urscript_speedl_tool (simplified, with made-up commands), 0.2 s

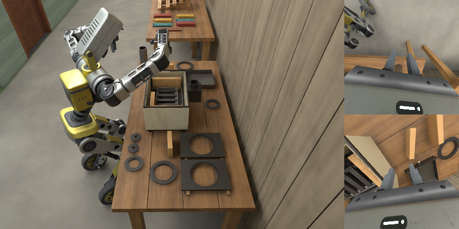R -47 835 1418, 5 99 15, 22 -16 96, 40. L -433 863 1642, 0 100 0, 17 0 99, 29. Base. Camera 1065, 0 68 73, 100 1 0

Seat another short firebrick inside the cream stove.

right: speedl(in_tool([0.052, 0.118, 0.228, -0.19, -0.06, 0.36]), a=5)
right: rq_move(163)
left: speedl(in_tool([0.000, 0.000, 0.000, 0.00, 0.00, 0.00]), a=5)
left: rq_move(188)
set_base([0.000, 0.000, 0.00])
